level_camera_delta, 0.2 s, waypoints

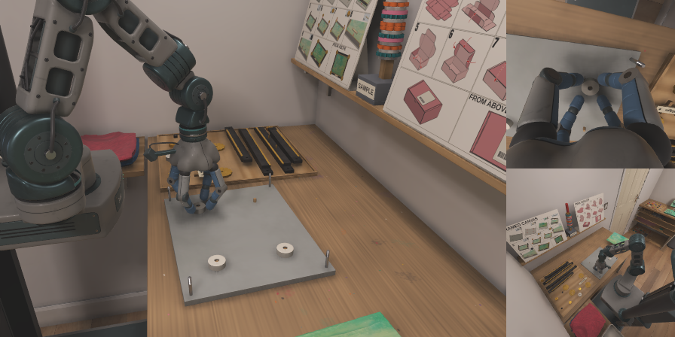R -128 481 816, 0 100 0, 36 0 93, 42, tips 0 -30 157, 30 0 157, 0 30 157, -31 0 157. Base. Camera 520, 0 44 90, 100 -1 0

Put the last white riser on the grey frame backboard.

R495464510500501500502t500499500i501500500m500500500r500500500 B500500500
